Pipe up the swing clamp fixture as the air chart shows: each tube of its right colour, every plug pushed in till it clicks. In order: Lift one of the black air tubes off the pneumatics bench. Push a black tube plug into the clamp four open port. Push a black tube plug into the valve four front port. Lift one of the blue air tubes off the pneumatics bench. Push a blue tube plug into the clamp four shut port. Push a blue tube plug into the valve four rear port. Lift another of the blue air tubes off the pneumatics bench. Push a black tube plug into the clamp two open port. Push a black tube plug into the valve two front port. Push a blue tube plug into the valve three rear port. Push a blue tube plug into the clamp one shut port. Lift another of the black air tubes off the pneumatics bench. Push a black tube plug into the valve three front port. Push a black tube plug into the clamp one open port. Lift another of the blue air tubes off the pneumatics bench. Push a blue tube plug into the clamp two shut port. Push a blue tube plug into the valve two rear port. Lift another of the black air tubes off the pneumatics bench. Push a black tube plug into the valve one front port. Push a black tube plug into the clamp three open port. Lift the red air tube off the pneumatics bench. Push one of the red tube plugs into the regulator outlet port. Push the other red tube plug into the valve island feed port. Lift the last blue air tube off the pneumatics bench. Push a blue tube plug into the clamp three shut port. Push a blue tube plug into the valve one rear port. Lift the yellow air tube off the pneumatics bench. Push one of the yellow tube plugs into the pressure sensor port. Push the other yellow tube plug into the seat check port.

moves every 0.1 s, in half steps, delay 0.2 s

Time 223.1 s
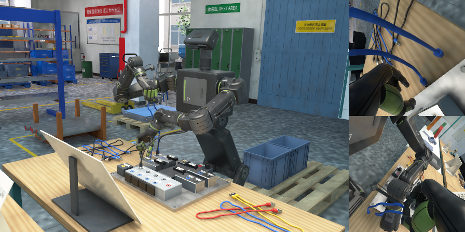C513 R470576651500600500570500429000t517538607i519551609m507545562r490543556l478542551e423577715 L463638632495588454575473440015t515474624i515432625m506456574r490460566l479461560e531582582

L476472463534494490500
L477474461532492489500
L477476461532492489500
L476476463531492491500
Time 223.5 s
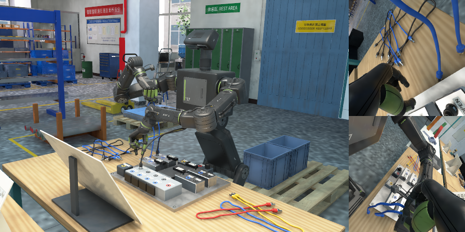C513 R470576651500600500570500429000t517538607i519551609m507545562r490543556l478542551e423577715 L459634626504596474576480438015t515474624i515432625m506456574r490460566l479461560e536579578

L477478459531490491500
L479478460532490489500
L482478459530490488500
L485478460530490488500
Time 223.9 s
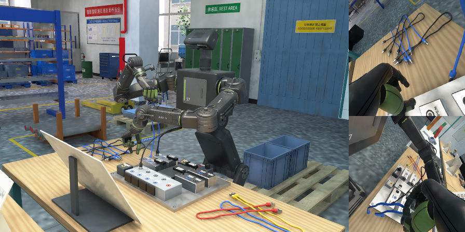C513 R470576651500600500570500429000t517538607i519551609m507545562r490543556l478542551e423577715 L453629617514599502579490440015t515474624i515432625m506456574r490460566l479461560e536579578

L495476464532490489500
L510478469531490491500
L528488483530488488500
L540498501528488487500
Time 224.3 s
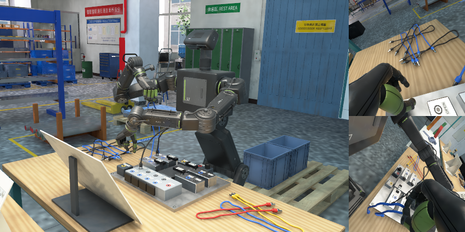C513 R470577651500600500570500429000t517538607i519551609m507545562r490543556l478542551e423577715 L452624611520595523582496443015t515474624i515432625m506456574r490460566l479461560e536581579

L544502513525490490500e536518486
L541502516518494492500e537516488
L526502510510496495500e519512495
L511500504
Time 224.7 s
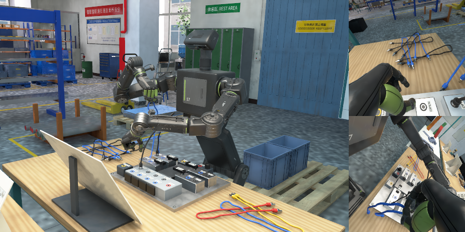C513 R470577651500600500570500429000t517538607i519551609m507545562r490543556l478542551e423577715 L460624613525587542586500449015t515474624i515432625m506456574r490460566l479461560e543585576

hold
hold
hold
hold
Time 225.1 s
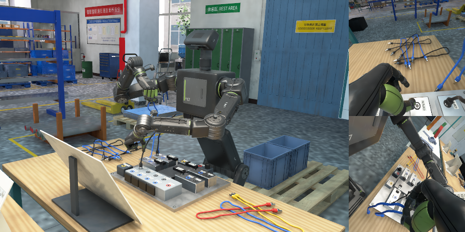C513 R470576651500600500570500429000t517538607i519551609m507545562r490543556l478542551e423577715 L462625614525587543586500450015t515474624i515432625m506456574r490460566l479461560e544585576

hold
hold
hold
L504498523487500506500
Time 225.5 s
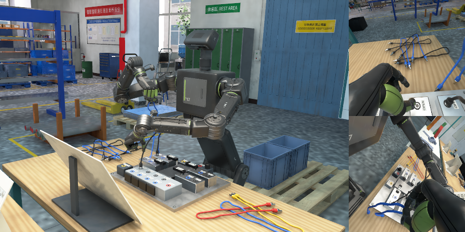C513 R470576651500600500570500429000t517538607i519551609m507545562r490543556l478542551e423577715 L462625614525587543586500450015t515474624i515432625m506456574r490460566l479461560e544585576

L505498543477500510500
L507496554473500513500
L506496556472498513500
L509498555472498513500
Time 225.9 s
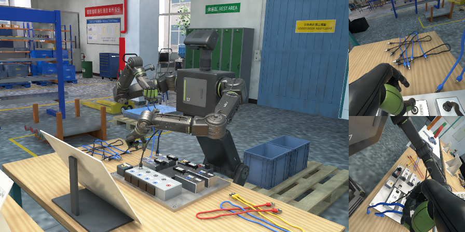C513 R470576651500600500570500429000t517538607i519551609m507545562r490543556l478542551e423577715 L462625622519594528587498450015t515474624i515432625m506456574r490460566l479461560e546584574

L509502553472498511500
L514510553472498511500
L517516550472500511500
L523524539470500510500
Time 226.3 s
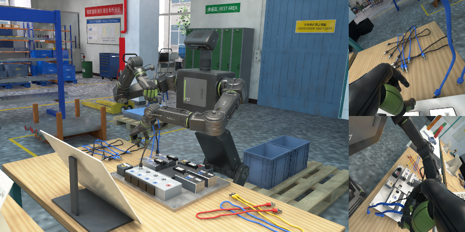C513 R470576651500600500570500429000t517538607i519551609m507545562r490543556l478542551e423577715 L464627633510599507588494453015t515474624i515432625m506456574r490460566l479461560e543581574

L527532530470498510500e488504508
L530538522470498510500e490510509
L530540516472498511500e493520512
L527540515477498508500e494526515
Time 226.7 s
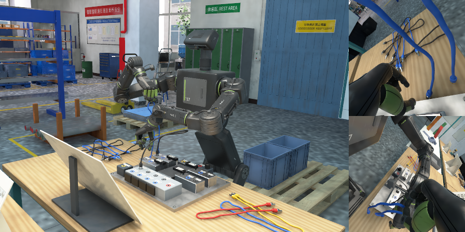C513 R470576651500600500570500429000t517538607i519551609m507545562r490543556l478542551e423577715 L468634637504599488589491455015t515474624i515432625m506456574r490460566l479461560e540582576

L523540513483498506500e494524515
L519534512488498504500
L513524511
L508512507500500500500
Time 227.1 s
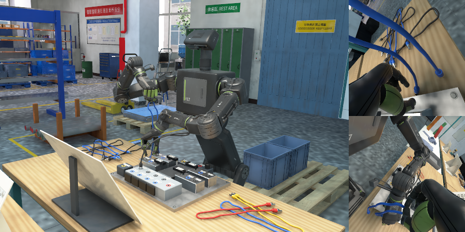C513 R470576651500600500570500429000t517538607i519551609m507545562r490543556l478542551e423577715 L472642640499597475590490458015t515474624i515432625m506456574r490460566l479461560e539587579

hold
hold
hold
L503500503
L504502506t500496500i499503500
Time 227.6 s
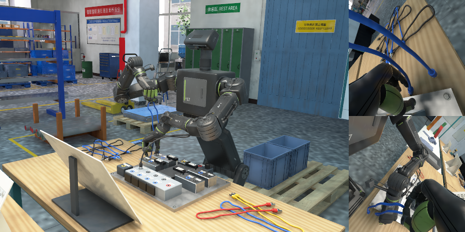C513 R470576651500600500570500429000t517538607i519551609m507545562r490543556l478542551e423577715 L473644641499597475590490459015t515474624i515432625m506456574r490460566l479461560e540589580

L502502505
Li500504500
Lt500497500i500504500
Lt500497500i500504500
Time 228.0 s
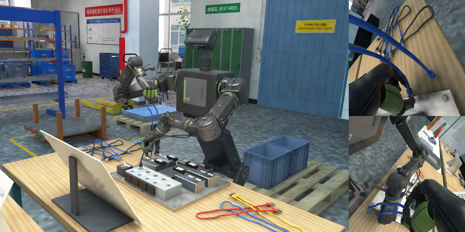C513 R470576651500600500570500429000t517538607i519551609m507545562r490543556l478542551e423577715 L473645641499597475590490459010t515471624i515434625m506457574r490460566l479461560e539589581

Lt500497500i500504500
Lt500497500i500504500
Lt500497500i501505500
Lt500497500i500500499
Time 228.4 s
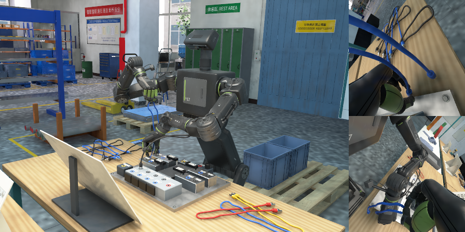C513 R470576651500600500570500429000t517538607i519551609m507545562r490543556l478542551e423577715 L473645641499597475590490458005t515467624i515439626m506457574r490460566l479461560e539589581

Lt500497499i501505498
Lt501487496i502515495m500500498r500500498l500500498
Lt502479492i504524491m500500497r500500497
Lt503476490i505525489m500500497r500500497l501500497
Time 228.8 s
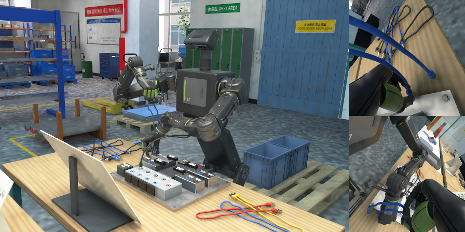C513 R470576651500600500570500429000t517538607i519551609m507545562r490543556l478542551e423577715 L473645641499597475590490458002t515466624i516441625m506456573r490460565l479461559e539589580

Lt503476490m500500497r500500497
Lm500500497r500500497l501499497
Lm500500497r500500497
Lt504476490m500500497r500500497l500500498
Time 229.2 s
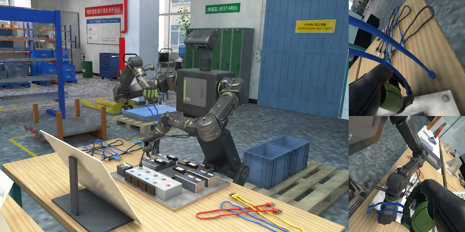C513 R470576651500600500570500429000t517538607i519551609m507545562r490543556l478542551e423577715 L473645642499597475590490458001t515465624i516442625m507456569r490460561l479460555e539589580

R502498501 L504496500m500500497r500500497l500500498
R494500510 L504478500
R484502519 L501458498m500500497r500499498l500499498
R480502524 L494442493510494497500
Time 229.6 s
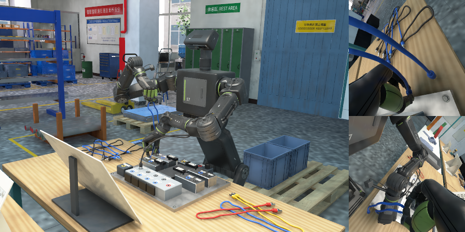C513 R469577652500600500570500429000t517538607i519551609m507545562r490543556l478542551e423577716 L473643641499597475590490458001t515465624i516442625m507456566r491460559l479460553e539589580

R480502524 L486434486519488495500
R483502521 L476434474524486494500m500499498r499499499l500499499
R487502516 L467440464527484496500
R489502511 L462450455528482494500
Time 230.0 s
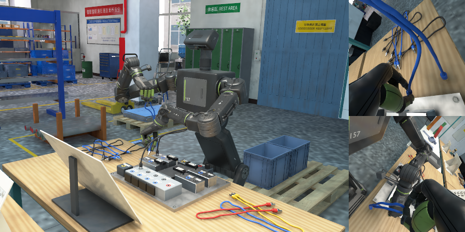C513 R464578657500600500570500429000t517538607i519551609m507545562r490543556l478542551e424578724 L470630639503599486593492464001t515465624i516442625m507456564r490459557l479459552e540583577

R495502507 L462456449527484496500r500498499
R499500504 L480462441529484498500
L503470437529482498500
R508498497 L534484440527482497500e568500473
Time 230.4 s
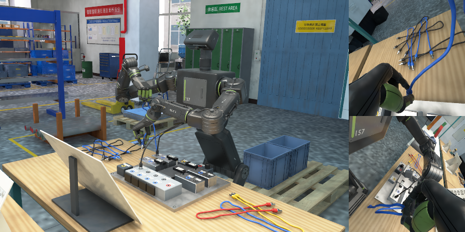C513 R462578659500600500570500429000t517538607i519551609m507545562r490543556l478542551e424578727 L463621629507599508596495474002t515465624i516442625m507455562r490457556l478459551e545580573

R514498492 L556494451529482498500
R518498486 L566500457528482500500
R522496483 L568506462528482500500
R526494478 L569508465528484500500
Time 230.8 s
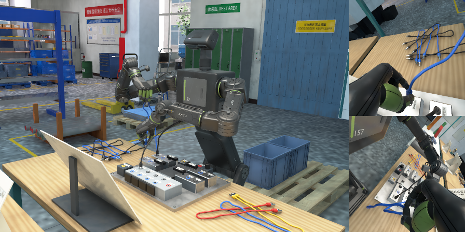C513 R464578657500600500570500429000t517538607i519551609m507545562r490543556l478542551e424578725 L472619618506595529599498486002t515465624i516442625m507455562r490457556l478459551e562581568

R530496473 L569508467527484502500
R533496470 L560506472521486502500
R532496474 L549504478513492501500
R519496484 L528500489506496500500
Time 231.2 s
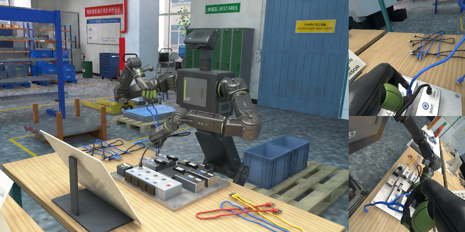C513 R470578651500600500570500429000t517538607i519551609m507545562r490543556l478542551e424578716 L486620611501588547600500498002t515465624i516442625m507455562r490457556l478459551e584583567

hold
L499498502
hold
hold
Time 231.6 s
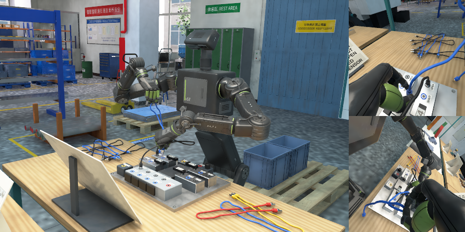C513 R472577649500600500570500429000t517538607i519551609m507545562r490543556l478542551e424577713 L489621610500587550600501500002t515465624i516442625m507455562r490457556l478459551e588582568

hold
R501498503
hold
hold
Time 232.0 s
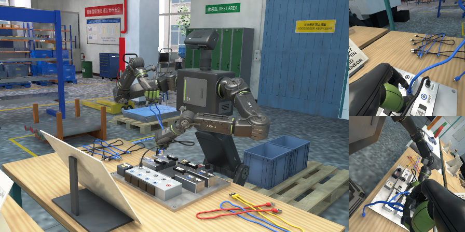C513 R472577649500600500570500429000t517538607i519551609m507545562r490543556l478542551e424577713 L489621610500587550600500500002t515465624i516442625m507455562r490457556l478459551e588582568

hold
hold
hold
R501498503
hold
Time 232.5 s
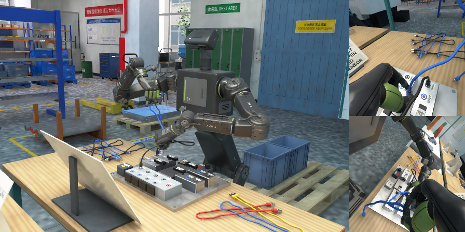C513 R472577649500600500570500429000t517538607i519551609m507545562r490543556l478542551e424577713 L489621610500587549600500500002t515465624i516442625m507455562r490457556l478459551e588582568

hold
hold
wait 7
R492500510 L502504522503500499500
R484500519 L502510544
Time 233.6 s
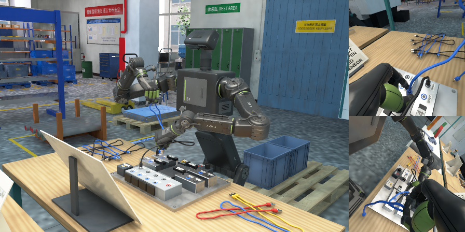C513 R472577649500600500570500429000t517538607i519551609m507545562r490543556l478542551e424577713 L489621610500587549600500500002t515465624i516442625m507455562r490457556l478459551e588582568

R483500521 L501518552503502499500
R488500515 L501524548503500499500
R499500502 L500526532503500499500
R512498492 L502524516
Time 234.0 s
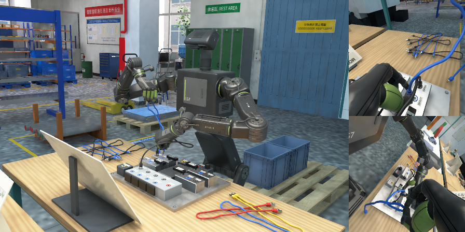C513 R468578653500600500570500429000t517538607i519551609m507545562r490543556l478542551e424578718 L489625619501586551600499500002t515465624i516442625m507455562r490457556l478459551e586586569

L503514503
R506498496
hold
L501498503
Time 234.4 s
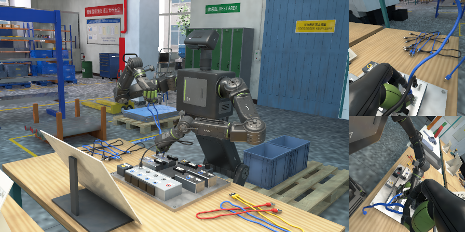C513 R470578651500600500570500429000t517538607i519551609m507545562r490543556l478542551e424578716 L490628621501585552600499499002t515465624i516442625m507455562r490457556l478459551e585588570

hold
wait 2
L499498502
hold
hold
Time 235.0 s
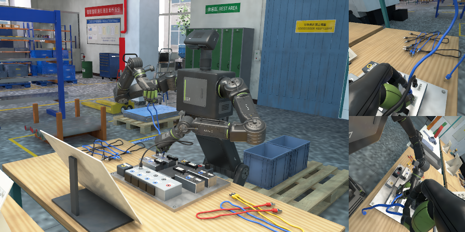C513 R470578651500600500570500429000t517538607i519551609m507545562r490543556l478542551e424578716 L489628621501585552600499499002t515465624i516442625m507455562r490457556l478459551e585588570

hold
L504502501
L504506501
L504510501e501498498
L502512501
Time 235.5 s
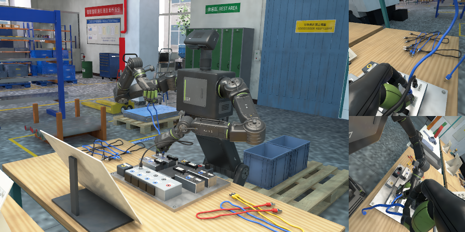C513 R470578651500600500570500429000t517538607i519551609m507545562r490543556l478542551e424578716 L489629621501585552600499499002t515465624i516442625m507455562r490457556l478459551e585588570

L502514501
hold
hold
hold
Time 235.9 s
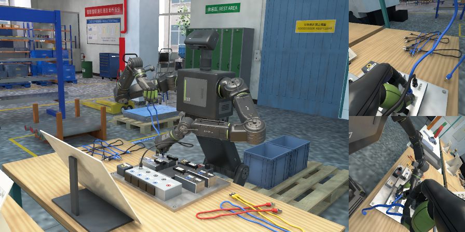C513 R470578651500600500570500429000t517538607i519551609m507545562r490543556l478542551e424578716 L489629621500585552600500499001t517465624i516442625m507455562r490457556l478459551e585588569

R502498501
hold
L506504502
L504496501
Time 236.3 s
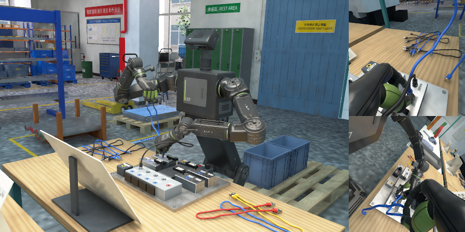C513 R470578651500600500570500429000t517538607i519551609m507545562r490543556l478542551e424578716 L489629621500585552600500499001t517465624i516442625m507455562r490457556l478459551e585588569

L503494499
L499496497
L499498497
L500502500
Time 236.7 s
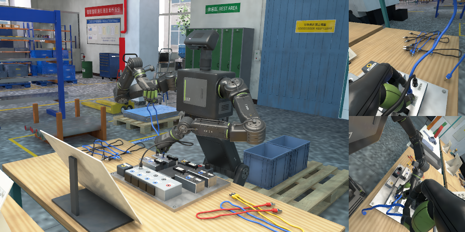C513 R470578651500600500570500429000t517538607i519551609m507545562r490543556l478542551e424578716 L489629620501585552600499499002t517465624i516442625m507455562r490457556l478459551e585588569

L502506501
L502510501
L504510501
L504506501
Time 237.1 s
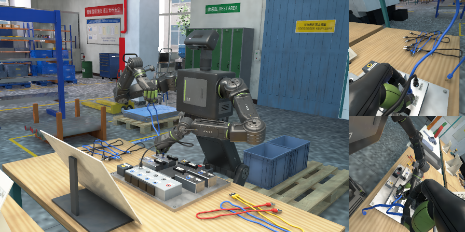C513 R470578651500600500570500429000t517538607i519551609m507545562r490543556l478542551e424578716 L489630620501585552600499499002t517465624i516442625m507455562r490457556l478459551e585588569

hold
hold
L504506501
L504510501t503466483i507535481m500500501
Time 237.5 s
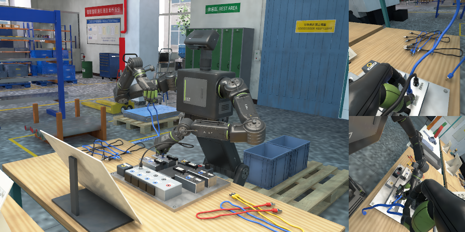C513 R470578651500600500570500429000t517538607i519551609m507545562r490543556l478542551e424578716 L489631620501585552600499499002t517465624i516442625m507455562r490457556l478459551e585588570

L504510501t504460478i509540475
Lt504460477i509541474
L504508501t504460477
Lm500500499
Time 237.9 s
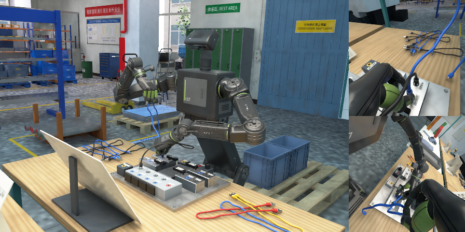C513 R470578651500600500570500429000t517538607i519551609m507545562r490543556l478542551e424578716 L489631620501585552600500499001t517464624i516442625m507455563r490457556l478459551e585589570

L503502503
L503498503t504461478
L503498503t502470486i506533483m500500502r500501502l500500501
Lt500490496i502512495m500501507r500501504l500501503
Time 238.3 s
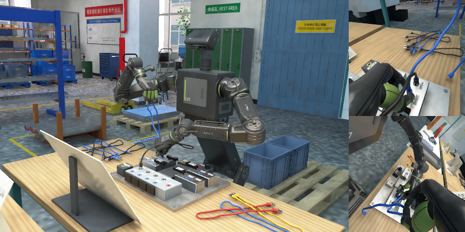C513 R470578651500600500570500429000t517538607i519551609m507545562r490543556l478542551e424578716 L489631620501585552600499499000t517463623i516441625m507455563r490457556l478459551e585588570

Lt498505501i499496500m499500507r500502508l501502507
Lt498507501i499494500m499501508l500501504
Lt498508501i499494500r500501505
L502498501t499505500m500501504l500500502
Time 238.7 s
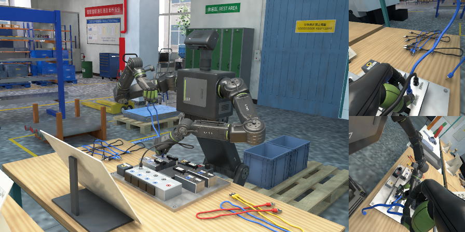C513 R470578651500600500570500429000t517538607i519551609m507545562r490543556l478542551e424578716 L489631620501585552600499499004t516466624i516439625m506456569r490459562l479460556e585588570

Lt500501500i500499500m500500502r500500502
L502494501i500501500
L504482501t500499500l500500501
L506472502499500502500
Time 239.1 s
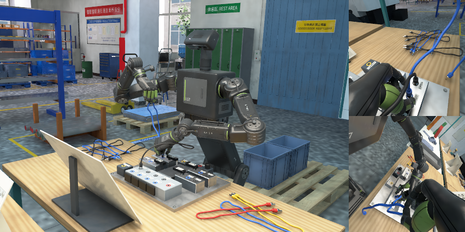C513 R470578651500600500570500429000t517538607i519551609m507545562r490543556l478542551e424578716 L489631620501585552600499499011t515472624i515435625m506457574r490460566l478460558e585588570

L506478502
hold
hold
Lt500495500i500504500
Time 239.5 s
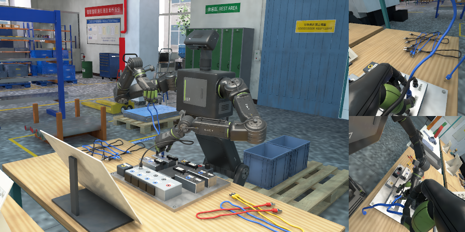C513 R470578651500600500570500429000t517538607i519551609m507545562r490543556l478542551e424578716 L490627620501586552600500499010t515471624i515435625m506457574r490460566l478460559e586587569

hold
Li500505500
Lt500496500i500505500
Lt500496500i501505500
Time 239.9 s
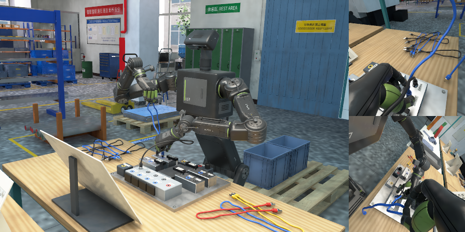C513 R470578651500600500570500429000t517538607i519551609m507545562r490543556l478542551e424578716 L490627620501586552600499499004t515467624i515438625m506457574r490460566l478460559e586587569

Lt500496500i501506500
Lt500496500i501506500
Lt500496500i501507499
Lt500495500i501508499
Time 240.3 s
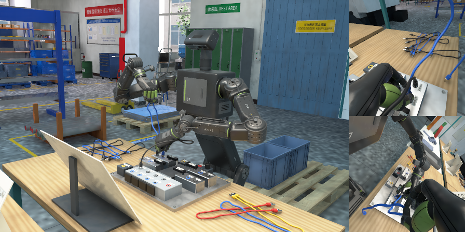C513 R470578651500600500570500429000t517538607i519551609m507545562r490543556l478542551e424578716 L490627620501586552600500499000t515463624i516443626m506456574r490460566l478460559e586587569

Lt500494500i500503499
Lt500493499
Lt501489496i502514496m500500499r500500499
Lt503473487i506532486m500500497r500500497l501500498
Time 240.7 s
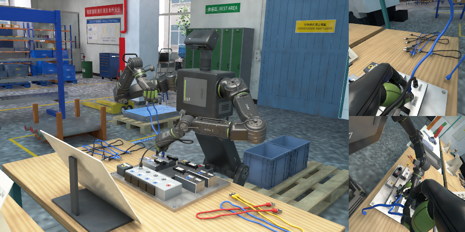C513 R470578651500600500570500429000t517538607i519551609m507545562r490543556l478542551e424578716 L490627620501586552600500499000t515460625i516442627m506456574r490460566l478460559e586587569

Lt506459475i510545472
L502502501t507453471i511547468m500500497r500500497l501499497
L504508501t507454471m500500497r500500497
L504516501m500500497r500500497l500500498
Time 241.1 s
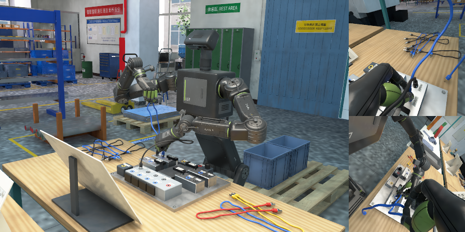C513 R470578651500600500570500429000t517538607i519551609m507545562r490543556l478542551e424578716 L490627620501586552600500499000t515460625i516445626m506456572r490460564l479460557e586587569

L504520501m500500497r500500497l500500498
L504522501500500500500m500500497r500500497l500500498
L504524501m500500497l500499498
L506524502m500500497r500499497l500499498
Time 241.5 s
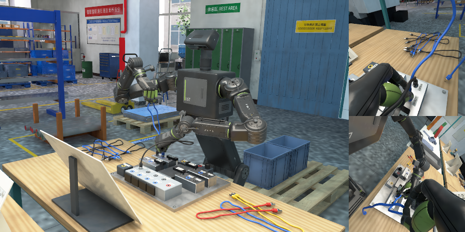C513 R470578651500600500570500429000t517538607i519551609m507545562r490543556l478542551e424578716 L489628620499585552600501499000t515460625i516445627m506456567r490460560l479460554e586588569

L506518502m500500497l500499498
Lm500499498l500499498
Lm500499498r499499499
hold
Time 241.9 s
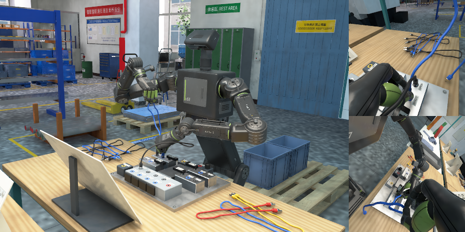C513 R470578651500600500570500429000t517538607i519551609m507545562r490543556l478542551e424578716 L489629620499585552600501500000t515460625i516445627m506456564r490459557l478458552e586588570

Lr500498499
hold
Lt506456473i510545471
L506512502t504467482i507535480m500500502r500501502l500501501
L506506502t501493495i502509495m500501507r500501503l501502505
L506502502t500512499i499489499m500500507r500502508l501503506
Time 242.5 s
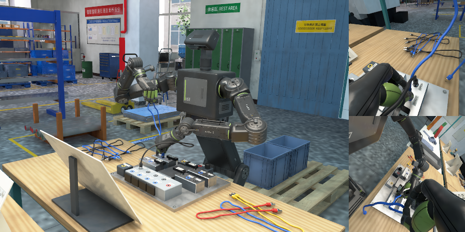C513 R470578651500600500570500429000t517538607i519551609m507545562r490543556l478542551e424578716 L489629620499585552600501500000t515460625i516444627m506455563r490457556l478458551e586588570

R501498503 L505500504t500515500i499488499m500501508r500501505l501502506
R501498515 L503496503t499516501i498487499
R501498526 L503492499t500512500i499494500m500501504r500500502
R502498529 L499486485i499499500l500500502
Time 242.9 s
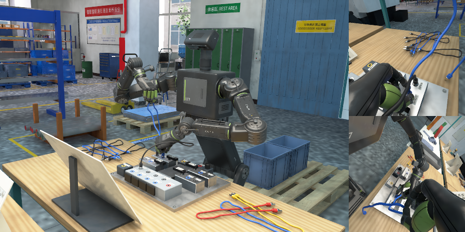C513 R469578651500600500570500429000t517538607i519551609m507545562r490543556l478542551e423578717 L490629620500585552600500500011t515471624i516435625m506456572r490459563l479461558e586588570

R501498526 L494482470t500504500r500500502
R501500515 L474480466498510499500t500501500r500500502
L454480474498522499500t499499500i500501500
L437484491499530502500t500496500r500501501
